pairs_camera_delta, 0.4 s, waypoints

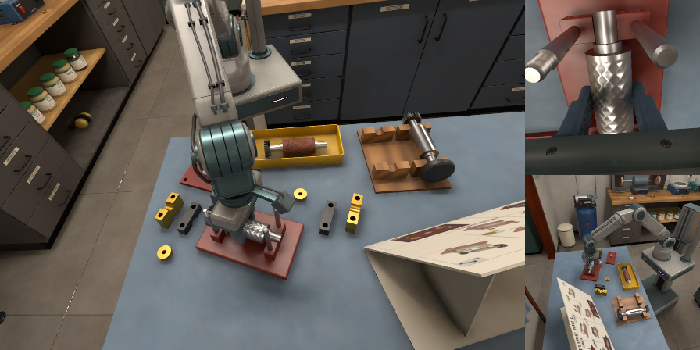R -36 103 564, 6 61 79, -37 75 -55, 39. Camera 548, -12 -62 -77

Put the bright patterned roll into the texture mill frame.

position x=-1 y=+2 z=+4 rotation rx=-0.8 ry=+2.0 rz=-1.5 grip=-10
